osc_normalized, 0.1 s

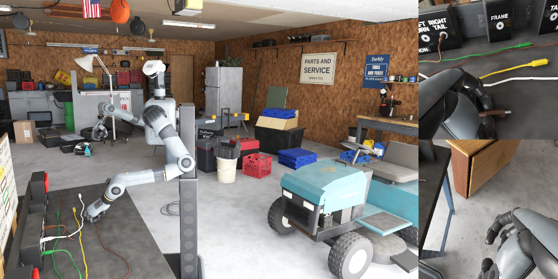R 471 -256 1126, -41 21 -89, 91 -1 -43, 11, tips 17 27 107, 26 65 109, 6 44 75, -13 40 67. L 351 396 879, 14 -44 -89, -83 -54 13, 2, tips 17 -32 108, 25 -56 109, 6 -44 75, -13 -41 67. Base. Camera -85 1728 1597, -9 -97 -24, -100 9 1

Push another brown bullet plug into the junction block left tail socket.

[0.000, 0.000, 0.000, 0.000, 0.000, 0.000, 0.78, 0.000, 0.000, 0.000, 0.000, 0.000, 0.000, 0.000, 0.000, 0.000, 0.000, 0.000, 0.000, 0.000, 0.000, 0.000, 0.000, 0.000, 0.000, 1.00, 0.003, -0.030, -0.010, -0.004, 0.026, -0.012, 0.000, 0.000, -0.010, 0.000, 0.000, -0.009, 0.000, 0.000, 0.000]
